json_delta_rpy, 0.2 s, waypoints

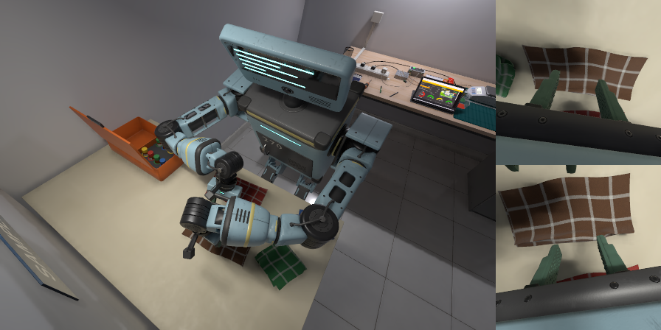R 437 -47 98, 25 3 -97, 30 -95 5, 53. L 538 3 104, -18 0 -98, 6 -100 -1, 54. Base. Camera 744 262 831, -56 -37 -74, -61 79 6

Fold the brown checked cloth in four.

{"right": {"position": {"x": 1.3, "y": 9.1, "z": -2.0}, "rotation": {"roll": 1.4, "pitch": -0.5, "yaw": -4.5}}, "left": {"position": {"x": 4.3, "y": -11.0, "z": -3.0}, "rotation": {"roll": -0.7, "pitch": 0.9, "yaw": 5.0}}}
